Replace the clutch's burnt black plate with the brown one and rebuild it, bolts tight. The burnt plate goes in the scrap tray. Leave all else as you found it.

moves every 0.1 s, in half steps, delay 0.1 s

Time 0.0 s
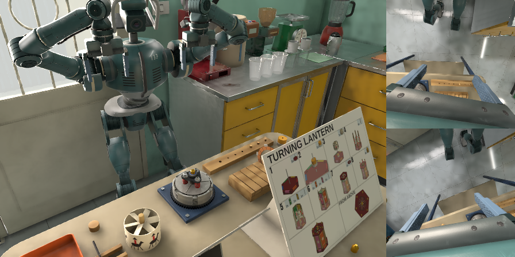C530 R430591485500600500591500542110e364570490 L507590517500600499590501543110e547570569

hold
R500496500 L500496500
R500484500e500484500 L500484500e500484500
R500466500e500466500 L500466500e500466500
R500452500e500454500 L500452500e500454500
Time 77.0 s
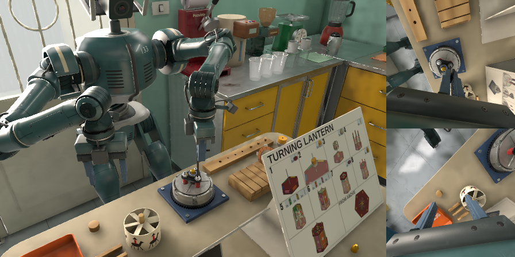C530 R448626395500600500599500511067e380601407 L508621417499600500537500407004e523561490

L496500507501388498500e490478502
L497494505500438500500
L500488500500498500500
L503486497502556500500
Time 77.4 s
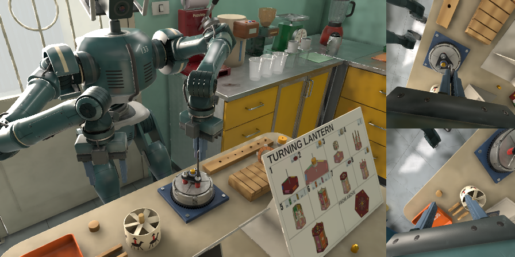C530 R448626395500600501599500511067e380601407 L507621418500600500574500433004e523558490

L503492495500598500500
L502500491500616502500
L504502491500618500500
L500500492500620500500
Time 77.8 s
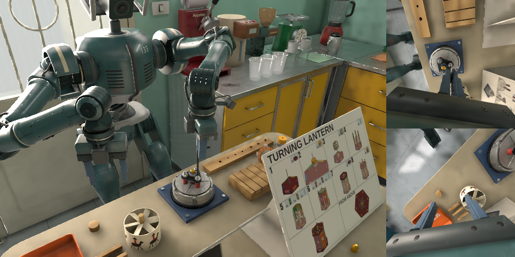C530 R448626395500600500599500511067e380601407 L508620416500600500506500400004e523562489

L496500493500620500500
L496500491500620500500
L496500491500620500500
L494500493500620502500
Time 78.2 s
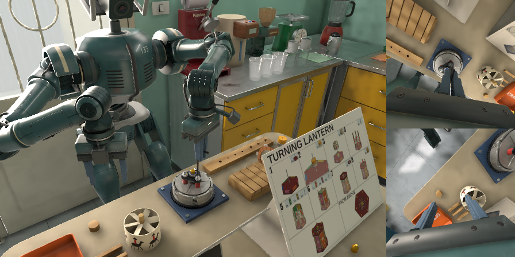C530 R448626395500600500599500511067e380601407 L507620415500600500427500432004e522565488

L493500496500618502500
L491500498500620500500
L490500500500620500500
L490500502500620502500e500500500
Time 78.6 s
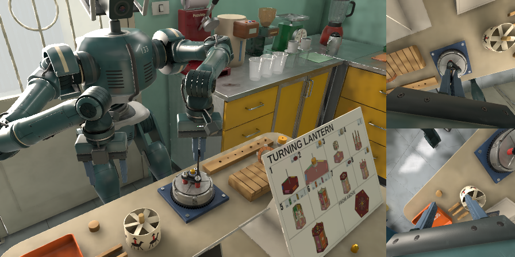C530 R448626395500600500599500511067e380601407 L505620414500600500401500513004e522567487

L492500502500618502500
L493500504500618500500
L493500506500620500500
L496500507500620502500
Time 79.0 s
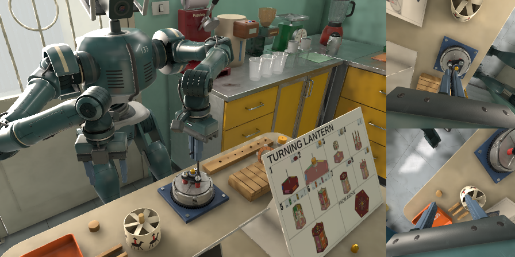C530 R448626395500600500599500511067e380601407 L504620415500600500446500584004e522568487

L498500509500618502500
L500500510500618500500
L500500508500620500500
L502500508502620501500
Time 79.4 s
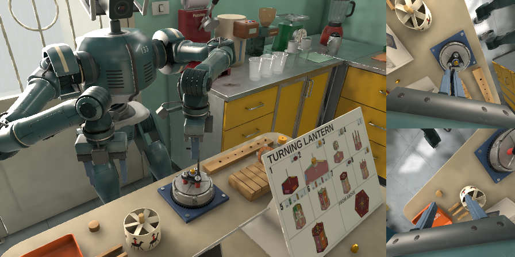C530 R448626395500600500599500511067e380601407 L504620417500600500530500595004e525569488

L504500507500620502500
L506500507500620500500
L508500506500612500500
L505500503500570500500
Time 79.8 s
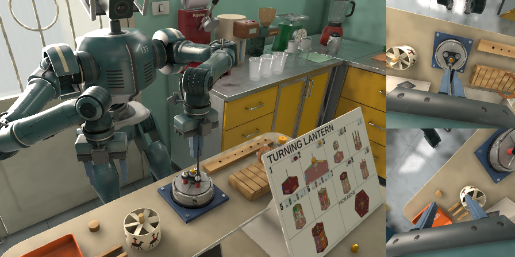C530 R448626395500600500599500511067e380601407 L505620418500600500592500540004e527571489

L502502500500526500500
L500506500
L498508500
L500508500
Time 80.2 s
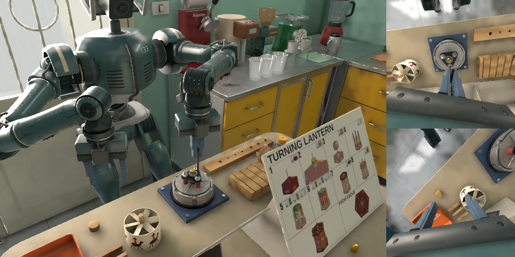C530 R448626395500600500599500511067e380601407 L505621418500600500596500529004e527572489

L500506500
L500504500
L500502500
hold
hold
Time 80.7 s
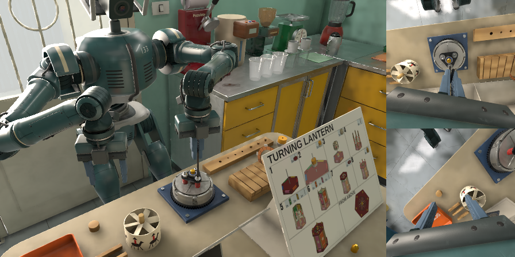C530 R448626395500600500599500511067e380601407 L505622418500600500596500529004e527572489

L498500499500454500500
L495500497500408500500
L495500495500390500500e490486494
L494500493500388500500
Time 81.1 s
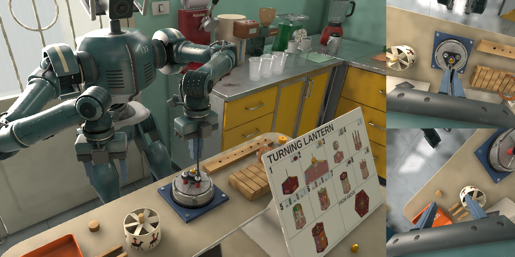C530 R448626395500600500599500511067e380601407 L504621418500600500568500573004e526571489

L496500493500388498500
L498500492500388498500
L500500492500386500500
L502500493500386500500
